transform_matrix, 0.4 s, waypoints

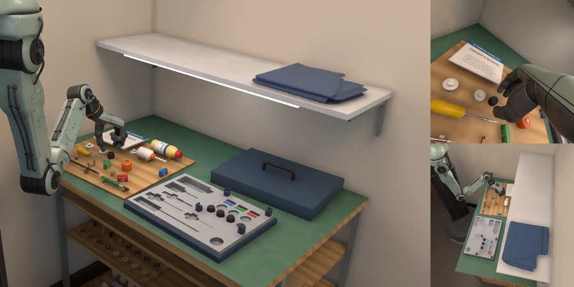R 259 432 865, 0 0 -100, 79 61 0, 35, tips 20 29 148, 31 83 150, 8 83 150, -14 49 80. Base. Camera 467 -1253 1625, 11 91 -40, 99 -9 6
matrix: -0.609 0.794 0.002 0.259 0.794 0.609 -0.003 0.432 -0.003 0.000 -1.000 0.865; gripper: 0.035; thumb: 0.020 0.029 0.148; index: 0.031 0.083 0.150; middle: 0.008 0.083 0.150; ring: -0.014 0.049 0.080
base: 0.000 0.000 0.000

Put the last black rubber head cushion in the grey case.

matrix: -0.609 0.793 -0.003 0.261 0.793 0.609 -0.005 0.442 -0.002 -0.005 -1.000 0.842; thumb: 0.019 0.028 0.148
